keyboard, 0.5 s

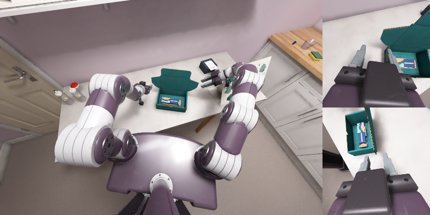R 303 652 540, -69 71 11, 16 0 99, 40. L -107 655 523, 19 62 76, 97 1 -25, 59. Base. Camera 847, 0 88 47, 100 0 0

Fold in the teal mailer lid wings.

R> d1 L> d7 r2 w39 k3 e41 j2
